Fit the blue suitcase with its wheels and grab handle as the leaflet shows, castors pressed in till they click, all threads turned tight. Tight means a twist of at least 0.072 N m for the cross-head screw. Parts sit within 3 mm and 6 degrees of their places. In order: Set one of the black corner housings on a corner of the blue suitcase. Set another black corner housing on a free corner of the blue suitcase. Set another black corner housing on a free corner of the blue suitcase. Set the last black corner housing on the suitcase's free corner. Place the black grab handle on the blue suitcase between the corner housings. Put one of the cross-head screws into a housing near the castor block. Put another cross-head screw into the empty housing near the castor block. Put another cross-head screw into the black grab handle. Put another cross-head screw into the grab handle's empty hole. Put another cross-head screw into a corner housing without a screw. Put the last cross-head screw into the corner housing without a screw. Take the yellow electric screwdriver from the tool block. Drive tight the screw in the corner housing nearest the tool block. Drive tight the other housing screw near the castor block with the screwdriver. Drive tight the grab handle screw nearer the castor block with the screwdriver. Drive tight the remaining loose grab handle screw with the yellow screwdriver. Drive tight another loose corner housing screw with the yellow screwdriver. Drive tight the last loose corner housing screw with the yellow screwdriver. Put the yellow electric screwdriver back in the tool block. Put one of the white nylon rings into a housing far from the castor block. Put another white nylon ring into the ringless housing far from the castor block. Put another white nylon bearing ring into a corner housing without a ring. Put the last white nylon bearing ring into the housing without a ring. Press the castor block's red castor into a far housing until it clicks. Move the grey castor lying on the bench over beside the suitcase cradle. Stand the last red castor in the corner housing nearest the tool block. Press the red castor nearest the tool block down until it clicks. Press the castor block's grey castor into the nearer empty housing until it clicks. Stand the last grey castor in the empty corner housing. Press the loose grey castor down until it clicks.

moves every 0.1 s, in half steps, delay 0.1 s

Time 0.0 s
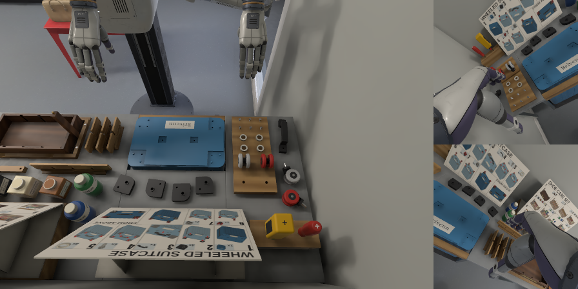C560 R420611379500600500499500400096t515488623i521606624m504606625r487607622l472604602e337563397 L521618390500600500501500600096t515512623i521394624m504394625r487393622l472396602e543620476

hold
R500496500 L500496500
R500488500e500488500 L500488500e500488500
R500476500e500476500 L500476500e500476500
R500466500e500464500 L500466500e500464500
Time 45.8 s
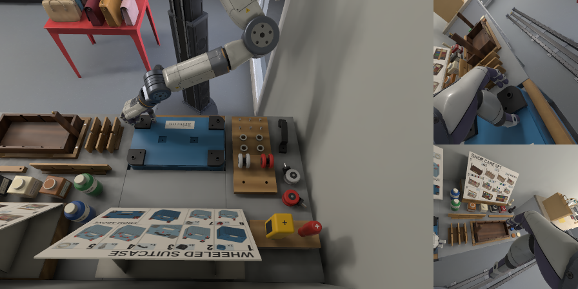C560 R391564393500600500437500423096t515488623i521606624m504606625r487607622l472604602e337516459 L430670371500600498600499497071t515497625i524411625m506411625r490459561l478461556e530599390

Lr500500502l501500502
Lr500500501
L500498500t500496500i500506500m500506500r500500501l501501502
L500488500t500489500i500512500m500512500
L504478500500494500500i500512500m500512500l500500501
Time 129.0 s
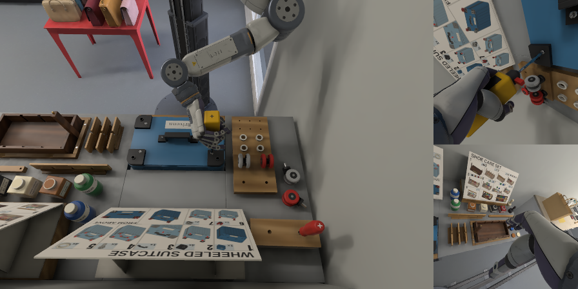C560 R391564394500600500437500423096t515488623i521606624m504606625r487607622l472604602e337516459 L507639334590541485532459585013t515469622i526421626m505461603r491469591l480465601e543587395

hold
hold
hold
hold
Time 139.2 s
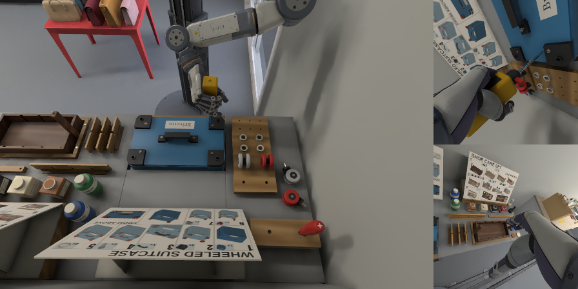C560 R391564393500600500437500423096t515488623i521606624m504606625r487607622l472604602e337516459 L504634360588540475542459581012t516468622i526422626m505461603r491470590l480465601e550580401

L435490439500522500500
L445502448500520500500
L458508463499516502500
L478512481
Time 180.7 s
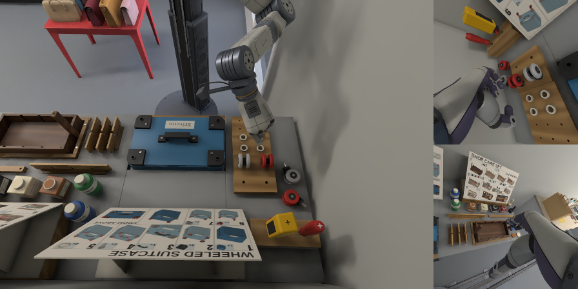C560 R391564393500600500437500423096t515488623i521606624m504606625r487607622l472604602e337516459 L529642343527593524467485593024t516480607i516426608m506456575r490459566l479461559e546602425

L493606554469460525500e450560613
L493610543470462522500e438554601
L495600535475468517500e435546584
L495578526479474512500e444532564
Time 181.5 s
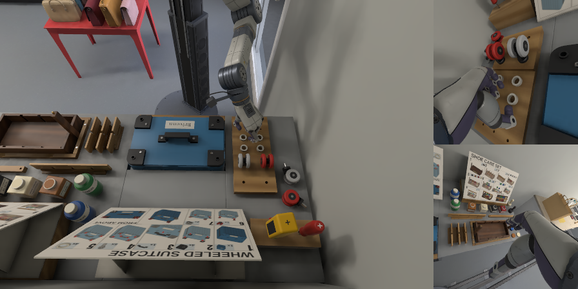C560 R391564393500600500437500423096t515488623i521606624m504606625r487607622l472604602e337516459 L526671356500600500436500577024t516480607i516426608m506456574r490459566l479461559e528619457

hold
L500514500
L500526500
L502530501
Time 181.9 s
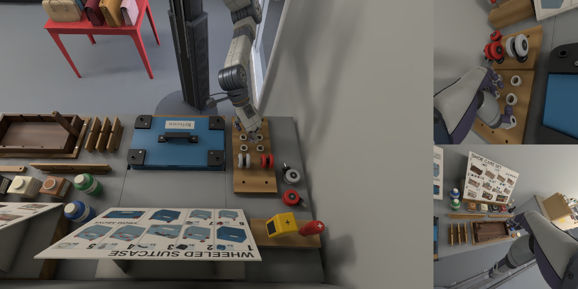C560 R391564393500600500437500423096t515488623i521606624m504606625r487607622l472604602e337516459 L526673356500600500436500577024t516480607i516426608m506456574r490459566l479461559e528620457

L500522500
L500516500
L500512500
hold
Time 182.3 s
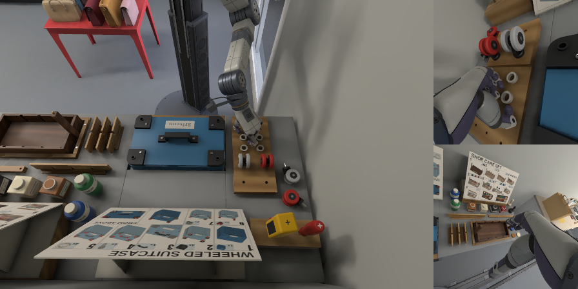C560 R391564393500600500437500423096t515488623i521606624m504606625r487607622l472604602e337516459 L526678356500600500437500577024t516480607i516426608m506456574r490459566l479461559e527621457

hold
L500502500
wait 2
Lt501496500i501505501
hold
L500500500
Lt500497500i500505500
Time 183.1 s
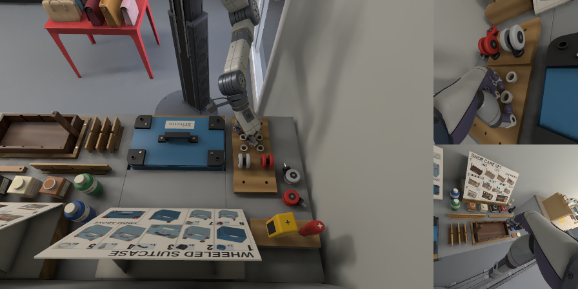C560 R391564393500600500437500423096t515488623i521606624m504606625r487607622l472604602e337516459 L526678356500600500436500577020t517478607i517429608m506456574r490459566l479461559e526621457

Li500505500
Lt500498500i500505500
Lt501497500i501505500
Lt501497500i501505500
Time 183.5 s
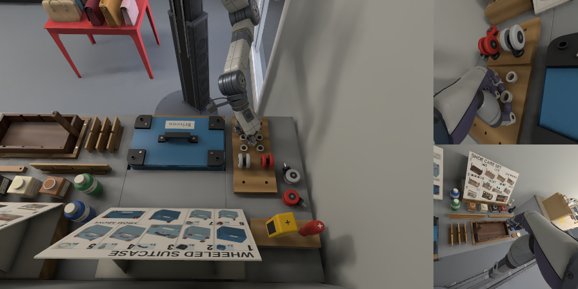C560 R391564393500600500437500423096t515488623i521606624m504606625r487607622l472604602e337516459 L526678356500600500436500577015t517475607i517434608m506457574r490459566l479461559e526621457

Lt500499500i500501500
Lt500499499i500502499r500500499
Lt500496498i501504498m500500497r500500497l500500498
Lt500494497i501506497l501500497
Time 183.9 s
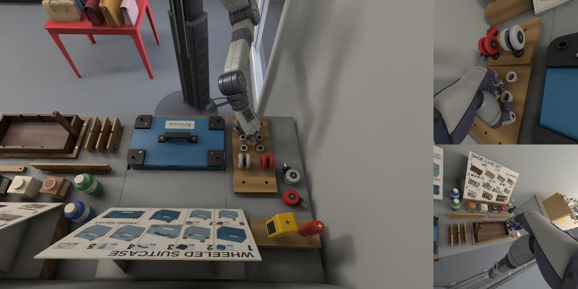C560 R391564393500600500437500423096t515488623i521606624m504606625r487607622l472604602e337516459 L526678356500600500437500577012t517474607i518436608m506457574r490459566l479461559e526621457

Lt500495498m500500497r500500497
Lt500494498i501508497m500500497r500500497l501499497
Lm500500497
Lm500500497r500500497l500500498
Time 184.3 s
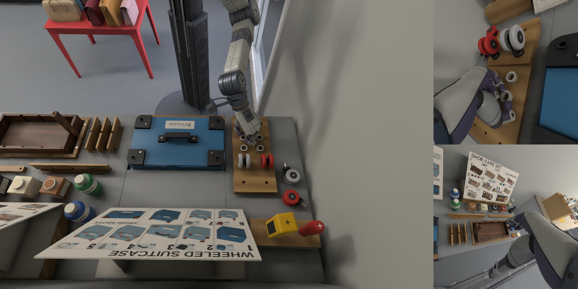C560 R391564393500600500437500423096t515488623i521606624m504606625r487607622l472604602e337516459 L526678356500600500437500577011t518472606i518437608m506457571r490460563l479461557e526621457

Lm500500497r500500497l500500498
hold
Lm500500497r500499497l500499498
L500498500
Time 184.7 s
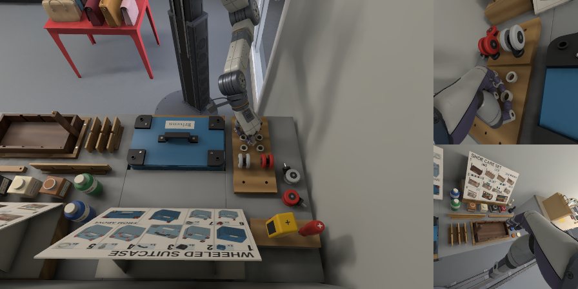C560 R391564393500600500437500423096t515488623i521606624m504606625r487607622l472604602e337516459 L526678356500600500437500577010t518472607i518437608m506456567r490460559l479460554e526621457

L500486500
L495470497m500499498r500499499l500499498
L468456492500502500500
L439450485500504500500
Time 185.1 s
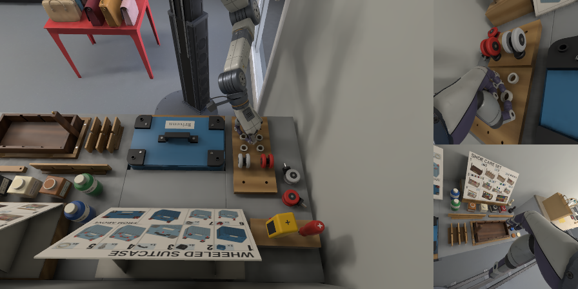C560 R391564393500600500437500423096t515488623i521606624m504606625r487607622l472604602e337516459 L526675356500600500436500577010t518471607i518436608m506456564r490459557l478459552e527620457

L412450477500506500500m500499499r499499499e482518463
L400454474500506500500e476522452
L390464471500506500500
L387476472500506500500
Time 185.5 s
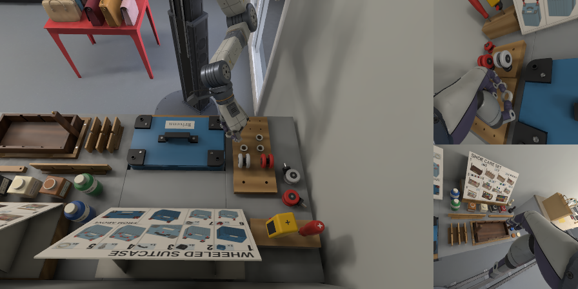C560 R391564393500600500437500423096t515488623i521606624m504606625r487607622l472604602e337516459 L510665352500600500439500579011t518471607i518436608m506455563r490458556l478458551e523624450

L382486470500506500500
L382496470502506501500
L382500470502506501500e435522441
L381502472502506501500e432518442
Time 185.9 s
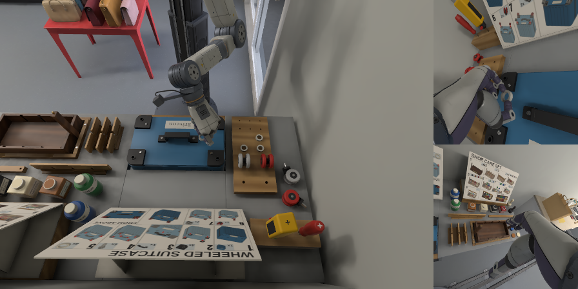C560 R391564393500600500437500423096t515488623i521606624m504606625r487607622l472604602e337516459 L486662346500600500443500582011t518471607i518436608m506455562r490457556l478458551e511630438

L382500470500506500500e427514444
L384500471500506500500e422510449
L382500470499506502500e420504450
L383502472499506502500e432496442
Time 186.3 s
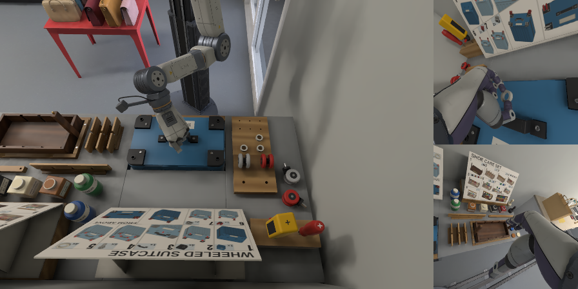C560 R391564393500600500437500423096t515488623i521606624m504606625r487607622l472604602e337516459 L462662340501600501446500584011t518471607i518436608m506455562r490457556l478458551e496633426

L385508471500506500500e441490437
L394518473500506500500e439488446
L415532479e457486454
L442538487499504502500e478488468
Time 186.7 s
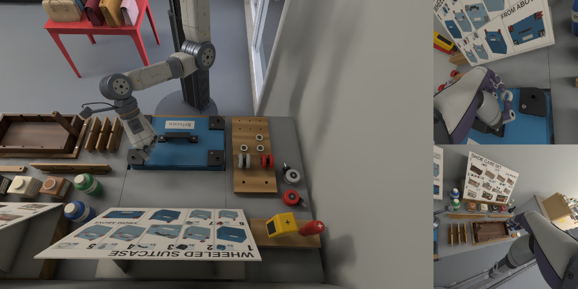C560 R391564393500600500437500423096t515488623i521606624m504606625r487607622l472604602e337516459 L441663335501600501449500586011t518471607i518436608m506455562r490457556l478458551e482631415

L470528493
L487512499t499496498
hold
L500500500
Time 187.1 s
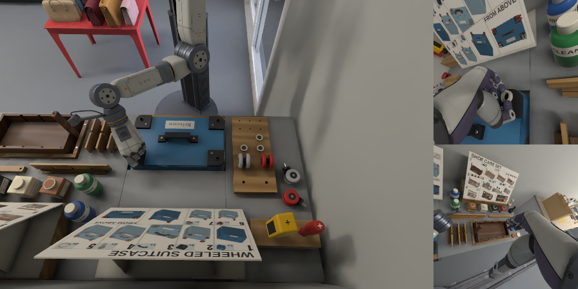C560 R391564393500600500437500423096t515488623i521606624m504606625r487607622l472604602e337516459 L430669332500600500451500587011t518471607i518436608m506455562r490457556l478458551e479630411

hold
hold
hold
L499504502501500498500
L496510505500500496500
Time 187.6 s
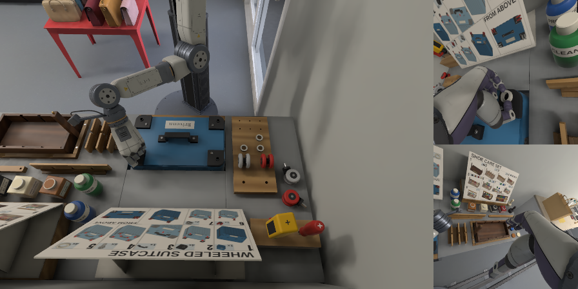C560 R391564393500600500437500423096t515488623i521606624m504606625r487607622l472604602e337516459 L430669332500600500451500587011t518471607i518436608m506455562r490457556l478458551e479630411

L498512504
L502512501
L505510498
L503508499
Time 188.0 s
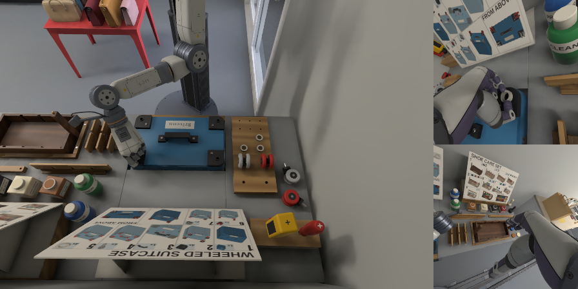C560 R391564393500600500437500423096t515488623i521606624m504606625r487607622l472604602e337516459 L430671333502600500451501587011t518471607i518436608m506455562r490457556l478458551e478630411

hold
hold
hold
Lt499498499i501504498
Lt499500500i500501500
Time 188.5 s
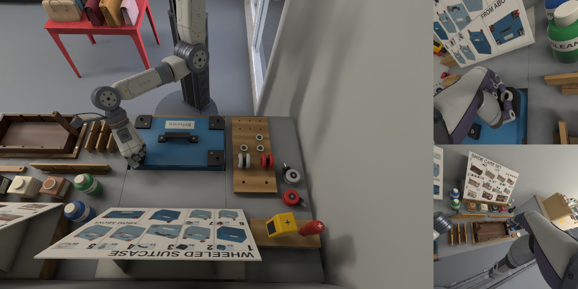C560 R391564393500600500437500423096t515488623i521606624m504606625r487607622l472604602e337516459 L430672332502600500451501587011t518471607i518436608m506455562r490457556l478458551e478630411

Lt500502500i500498500
Lt500505500i499496500
Lt500510501i499490499m500501503r500501502l500501501
Lt499509501m500501506r501503503l501502505
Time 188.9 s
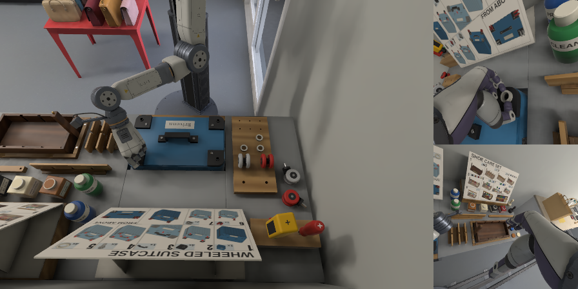C560 R391564393500600500437500423096t515488623i521606624m504606625r487607622l472604602e337516459 L430672332502600500451501587014t517474607i518434609m506455562r490457556l478458551e478630411

Lt499504499i499495499r500502506l500501504
Lt500499499m500500506r500501504l501502504
Lt500498499m500500506l500501504
Lm500501505r500500502l501501504
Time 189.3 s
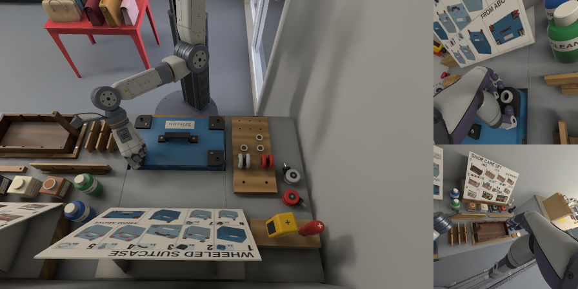C560 R391564393500600500437500423096t515488623i521606624m504606625r487607622l472604602e337516459 L430672332502600500451501587025t517481607i516426608m506456569r490460561l478460555e478630411

Lr500500502
Lr500500502
Lm500500501r500500502l500500501
L500498500t500501500i500499500r500500502
L500488500r500500502
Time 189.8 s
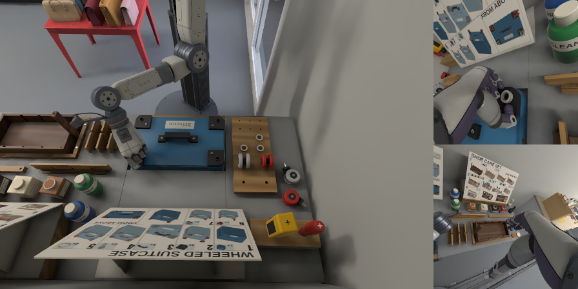C560 R391564393500600500437500423096t515488623i521606624m504606625r487607622l472604602e337516459 L430672332502600500451501587023t517480607i516427607m506457574r490460564l479461559e478630411

L504476502500498500500
L532464506500490500500
L568460514500480500500
L596466520500474500500
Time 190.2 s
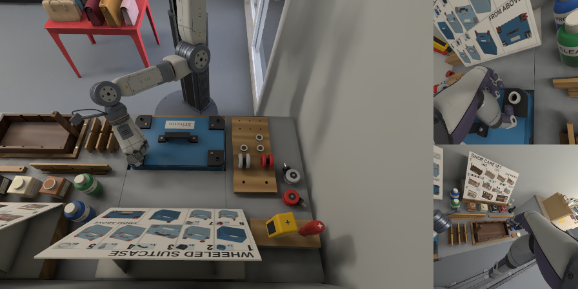C560 R391564393500600500437500423096t515488623i521606624m504606625r487607622l472604602e337516459 L434667333502600500447501585024t517480607i516426608m506457574r490460566l478461559e479630411

L612476525500470500500e560506528
L616490525500468500500e563504531
L618498526500468500500
L618500526500470500500
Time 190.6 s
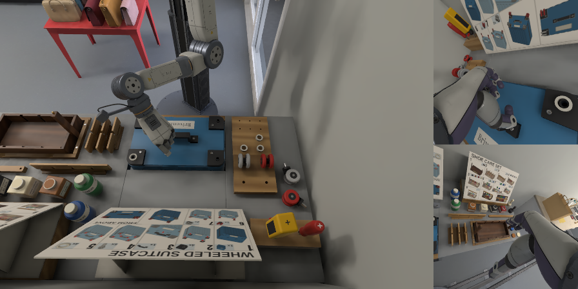C560 R391564393500600500437500423096t515488623i521606624m504606625r487607622l472604602e337516459 L457663338501600500430501572024t517480607i516426608m506457574r490460566l478461559e491632417

L618500526500470500500
L620500527500470500500
L621500525500468500500e549494536
L619500524501468498500e548492533
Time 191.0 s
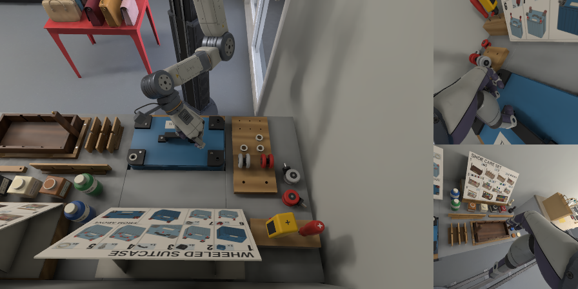C560 R391564393500600500437500423096t515488623i521606624m504606625r487607622l472604602e337516459 L481663343500600500417500555024t517480607i516426608m506457574r490460566l478461559e502632426

L617500523501470498500
L618500526500470500500
L618500526500470500500
L617500528500470500500
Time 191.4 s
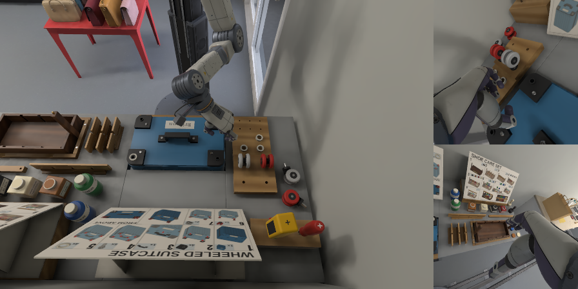C560 R391564393500600500437500423096t515488623i521606624m504606625r487607622l472604602e337516459 L506662348500600500406500535024t517480607i516426608m506457574r490460566l478461559e511630433

L618504526500468500500e531488523
L614514524500468500500
L609528522501468498500
L587542521501472498500
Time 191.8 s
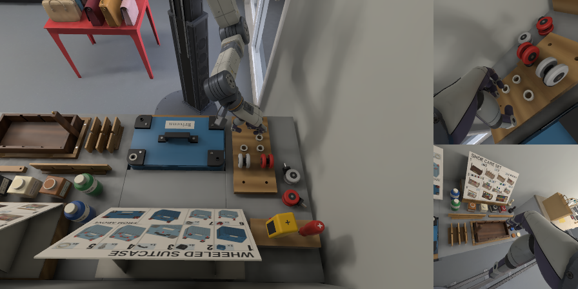C560 R391564393500600500437500423096t515488623i521606624m504606625r487607622l472604602e337516459 L530664354499600500401499514024t517480607i516426608m506457574r490460566l478461559e517628439

L560544514498480499500
L532530508498488499500
L510512502
L499502497501500498500
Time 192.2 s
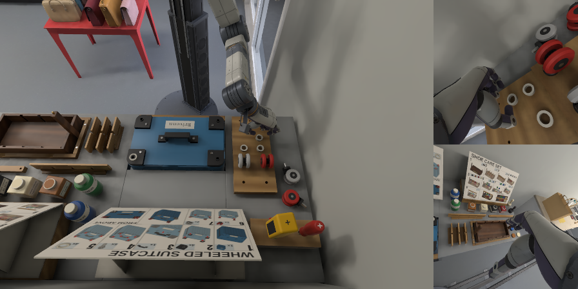C560 R391564393500600500437500423096t515488623i521606624m504606625r487607622l472604602e337516459 L541671356499600500400499501024t517480607i516426608m506457574r490460566l478461559e517628440

L498500499
hold
L500506500
L498520499
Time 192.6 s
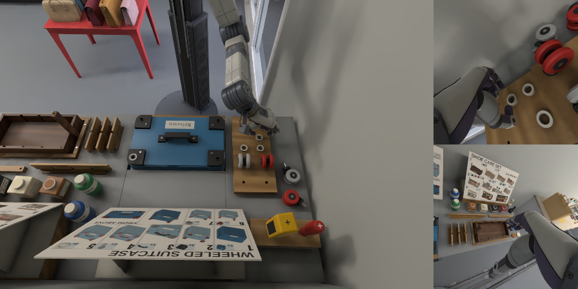C560 R391564393500600500437500423096t515488623i521606624m504606625r487607622l472604602e337516459 L541672356500600500400500501024t517480607i516426608m506457574r490460566l478461559e517628440

L498528499
L498526499
L500520500e503498503
L499514502
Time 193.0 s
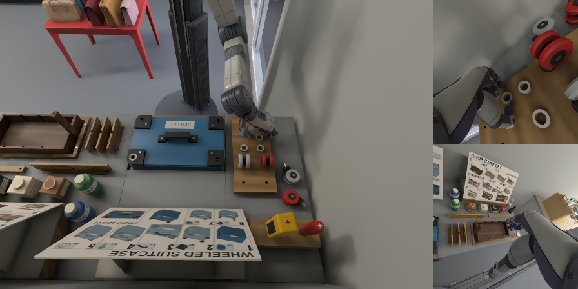C560 R391564393500600500437500423096t515488623i521606624m504606625r487607622l472604602e337516459 L541677356500600500400500501024t517480607i516426608m506457574r490460566l478461559e516628440

L500508500
L500504500
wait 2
Lt500496500i500505501
hold
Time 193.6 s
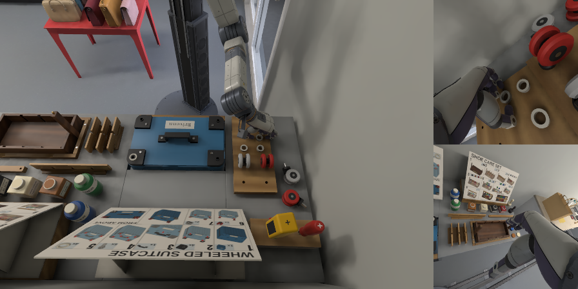C560 R391564393500600500437500423096t515488623i521606624m504606625r487607622l472604602e337516459 L541678356500600500400500501024t517480607i516426607m506457574r490460566l478461559e516628440

hold
Lt501497500i501505500
Li501505500
Lt501498500i501505500
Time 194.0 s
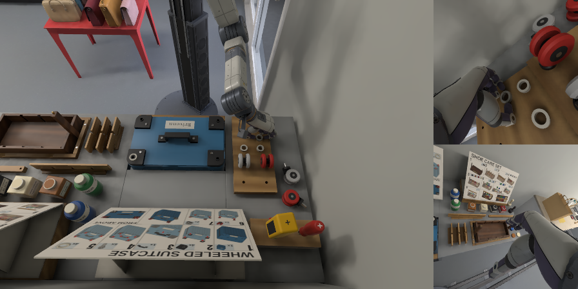C560 R391564393500600500437500423096t515488623i521606624m504606625r487607622l472604602e337516459 L541678356500600500400500501018t517476607i517431608m506457574r490460566l478461559e516628440

Lt500497500i500505500
Lt500497500i500505500
Lt500501500i500501500
Lt500499499i501502499m500500499r500500499
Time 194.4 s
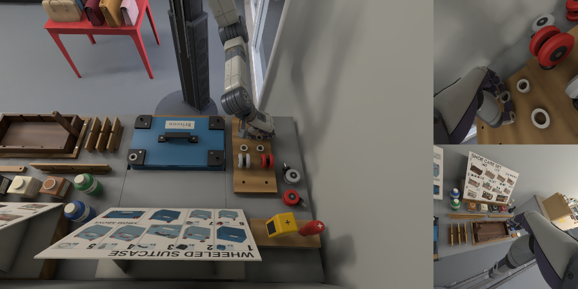C560 R391564393500600500437500423096t515488623i521606624m504606625r487607622l472604602e337516459 L541678356500600500400500501013t517474607i518436608m506457574r490460566l478461559e516628440

Lt500496497i501504497m500500497r500500497l501500498
Lt500494497i501505497
Lt500495498m500500497r500500497l501499497
Lt500497499i501505498m500500497r500500497l501499497
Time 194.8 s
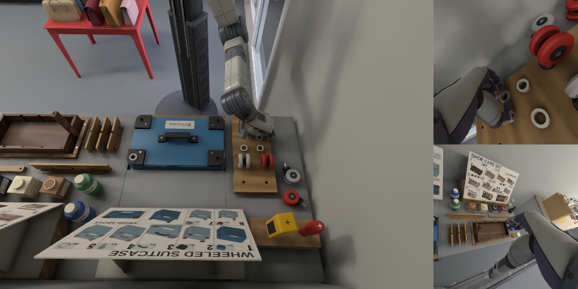C560 R391564393500600500437500423096t515488623i521606624m504606625r487607622l472604602e337516459 L541678356500600500400500501011t518472606i518436607m506457572r490460563l479461558e516628440

Lt500498500i500505499m500500497
Lm500500497r500500497l500500498
Lt499499499i500504499m500500497r500499498l500500498
Ll500499499
